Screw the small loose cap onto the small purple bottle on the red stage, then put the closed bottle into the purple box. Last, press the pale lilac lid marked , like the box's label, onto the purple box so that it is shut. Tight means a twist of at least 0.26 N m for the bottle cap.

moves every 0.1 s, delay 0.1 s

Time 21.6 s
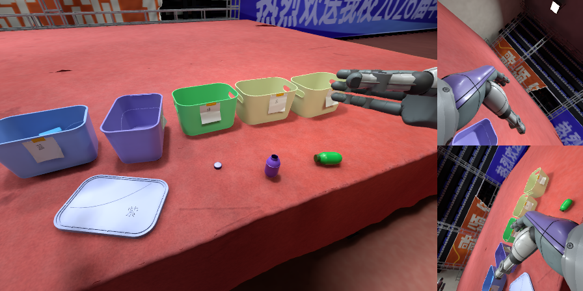C540 R541523309410502543541529586096t515488623i521606624m504606625r487607622e609573233 L423492343529507595595507470096t515512623i521394624m504394625r487393622e387547274

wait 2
Li501500500r500511501
Li502500500m501500500r500542494
Lm502500500r502564467
Li502500500r503553448
Lr503526454
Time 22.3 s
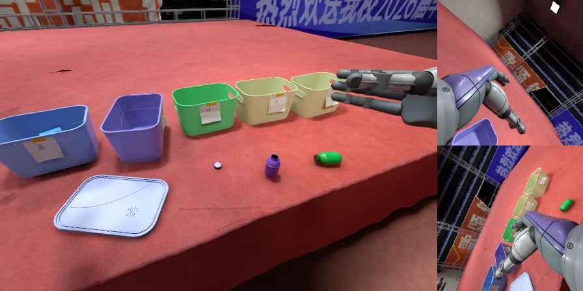C540 R541523309410502543541529586096t515488623i521606624m504606625r487607622e609573233 L423492343529507595595507470096t515512623i523395624m505394625r488435615e387547274

Lr501503475
Lr500500491
Li500502501r500499496
R500502501t500506501i500494501m500494500r500494500 L502502501499501501500t500494501i500509501m500506500r500500498
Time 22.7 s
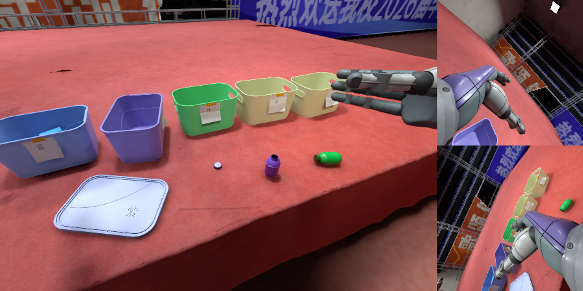C540 R541523309410502543541529586096t515488623i521606624m504606625r487607622e609573233 L423492343529507595595507470096t515512623i524395624m506394625r490460568e387547274

R501506502500500499500t500511501i500489501m500488500r500488500 L504506501498502502500t500489501i500514501m500512500
R502510504500501498500t500508501i500493501m500488500r500488500 L509514503496503504500t500489501i500512500m500512500
R502514506500502498500t500506500i500495500m500495500r500495500 L515522505494505507500t500488500i500510499m500512500
R503518508500502497500i500499500r500498500 L520529507492507510500t500487500i500511500m500512500
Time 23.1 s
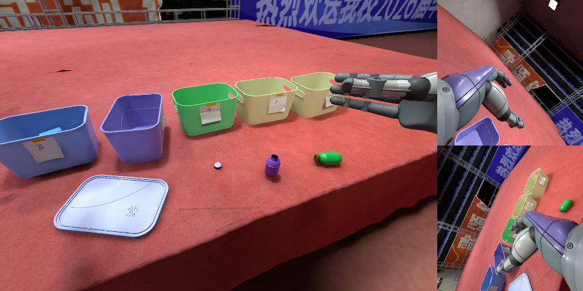C540 R542526310410504543542528586084t515497624i521596626m504596625r488596622e609574232 L425495344532511594594509467082t515503624i524408626m506404625r490460566e387548273

R503522509500502497500t500509501i500495500m500499500 L524534508490508511500t500487500i500512500m500512500e498504496
R504525510500502496500t500501500i500498500 L525536509490509512500t500488500i500506500m501512500e500502497
R505530512500502495500t500508501i500497501m500497500 L527537509489509512500t500496500i500505500m501505500e501503501
R505532513501503495500t500497500i500501500m500499500 L526536509489509512500t500497500m500504500
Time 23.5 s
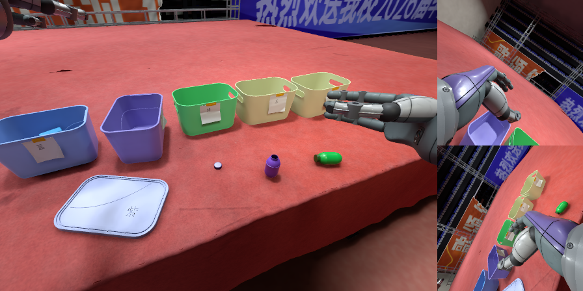C540 R543535314411508546546526585075t515503625i521593626m504594625r488594622e607578228 L435510347539529588587519455054t515488624i524420625m506418625r490460566e386550272

R505533513501503495500 L526535509489509512500t500501500i500501500m500501500
R505533513500503495500t500496499 L526537509489509512500t500493499i500503499m500505499r500500499
R505533514500503495500 L527537509489509512500t500498500i500501500m500501500r500501500
R505533514500503495500 L527538510489510512500t500494500i500504500m500503500r500500499
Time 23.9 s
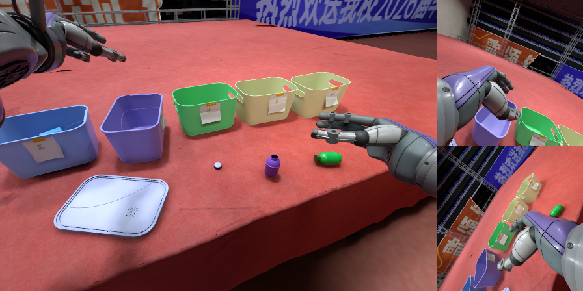C540 R545549320414514549551521583077t515501625i521593626m504593625r488594622e604583223 L447526351542549576577525441048t515485624i524422625m506422625r490460566e389553275

R505533513500503495500 L527537510489510512500t500501500i500499500m500499500r500500501
R505532513500503495500 L526537509490509512500t500501500i500499500m500499500
R505532513500503495500 L527536509490509512500
R505533514500503495500 L527537510489509512500e518507515
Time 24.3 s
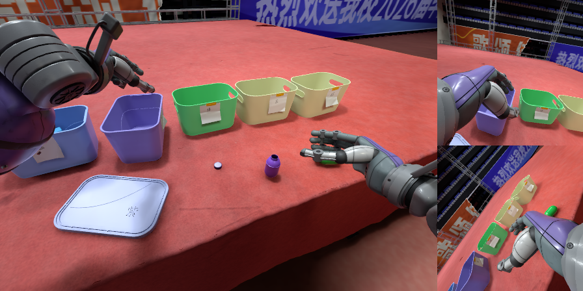C540 R548563326417520553556517581078t515501624i521594626m504593625r488594622e601588221 L458543354541568560563527427044t515482624i524424625m506423625r490460566e396558281

R505534514501503495500 L527538510489509512500e519507515
R504533513501503495500 L527537510490509512500e521508515
R505532513500503495500 L528537509490509512500e523508516
R505533513500503494500 L528537510489509512500
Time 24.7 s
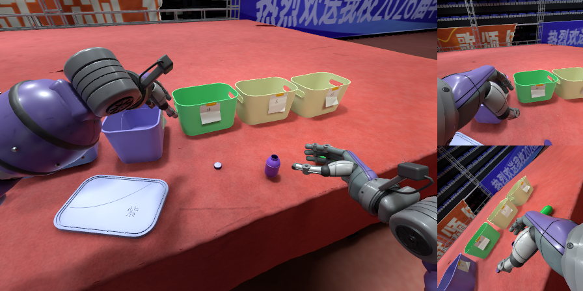C540 R550578332421525556560512579078t515501624i521594626m504593625r488594622e597592219 L470560358535583543547524415045t515483624i524423625m506423625r490460567e404562287

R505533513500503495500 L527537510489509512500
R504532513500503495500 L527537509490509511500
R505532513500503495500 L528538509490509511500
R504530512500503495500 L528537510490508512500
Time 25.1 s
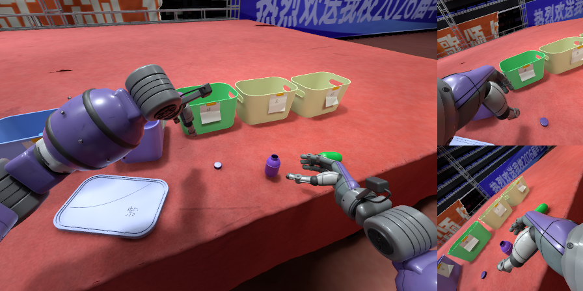C540 R552592338426531560564507576078t515501624i521594626m504593625r488594622e592596220 L481576361523594524531517406045t515483624i524423625m506423625r490460567e416565294

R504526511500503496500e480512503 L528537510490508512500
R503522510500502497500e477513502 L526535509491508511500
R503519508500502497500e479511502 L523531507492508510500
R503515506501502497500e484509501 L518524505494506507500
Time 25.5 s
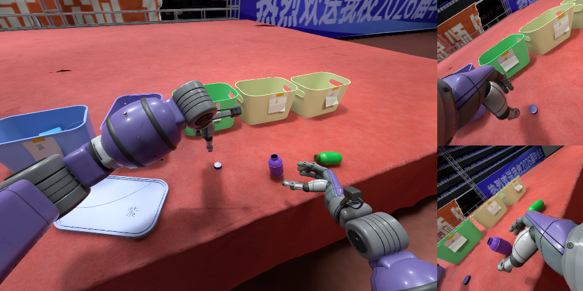C540 R554604343430536562567503574078t515501624i521594626m504593625r488594622e584601222 L493593365508599508517506402045t515483624i524423625m506423625r490460567e430567299

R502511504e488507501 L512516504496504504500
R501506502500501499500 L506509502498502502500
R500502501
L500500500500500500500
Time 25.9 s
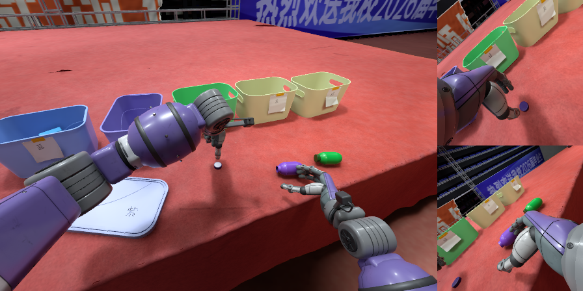C540 R555609345432537564569500573078t515501624i521594626m504593625r488594622e579603222 L498600367500600500510500401045t515483624i524423625m506423625r490460567e437567301

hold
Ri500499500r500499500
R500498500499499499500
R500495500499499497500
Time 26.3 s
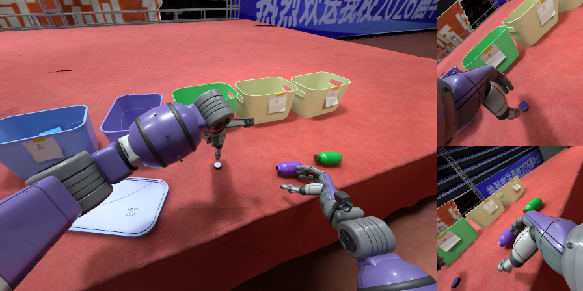C540 R555609345433537564569500573078t515501624i521593626m504593625r488594622e579603222 L498601367500600500510500401045t515483624i524423625m506423625r490460567e438567301

R500491499498498494500
R499486499496496490500
R499482500495494487500
R499479500494493485500
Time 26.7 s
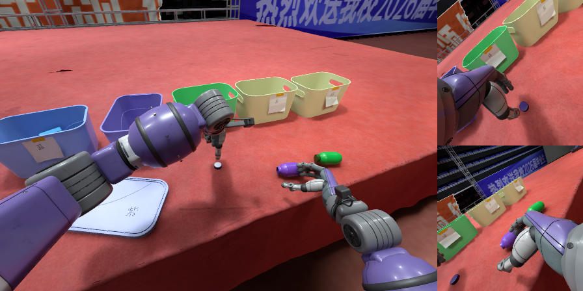C540 R554606344434546560566497575077t515501624i521593626m504593625r488594622e583601224 L498600367500600500510500401045t515483624i524423625m506423625r490460567e438567301

R499482501494493484500
R499485503494493483500t500502500m500499500
R499490506493493483500t500506500i500496500m500495500r500495500
R500494508493493483500t500506500
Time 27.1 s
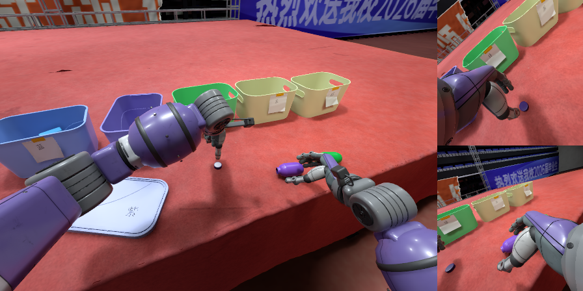C540 R554599344442565549556489582077t515501624i521593626m504593625r488594622e591594232 L498600367500600500510500401045t515483624i524423625m506423625r490460567e438567301

R500498509494493483500t500505500i500496500m500495500r500495500
R499498509494493483500t500502500i500501500m500499500r500497500
R499499509493493483500t500508500i500496500m500498500
R499499510493493483500t500501500i500498500
